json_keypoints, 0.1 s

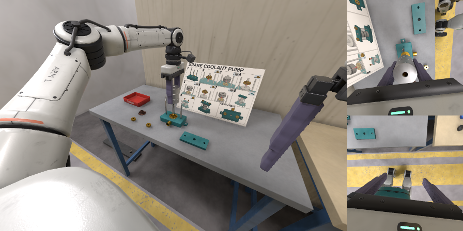R 318 -60 242, 0 0 -100, 0 -100 0, 128. L 551 392 140, 0 0 -100, -98 -17 0, 56. Base. Camera 139 56 406, 64 52 -57, 63 -78 0
{"right": {"points": [318.5, -60.2, 362.4, 318.5, 13.7, 242.3, 318.5, -134.3, 242.4]}, "left": {"points": [551.7, 392.5, 259.8, 513.8, 385.8, 139.8, 589.1, 399.0, 139.7]}, "base": [0.0, 0.0, 0.000]}

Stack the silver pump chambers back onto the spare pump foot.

{"right": {"points": [318.0, -61.0, 362.4, 318.0, 13.0, 242.4, 318.0, -135.0, 242.3]}, "left": {"points": [550.4, 392.0, 252.8, 518.1, 386.1, 132.7, 583.2, 397.5, 132.8]}}
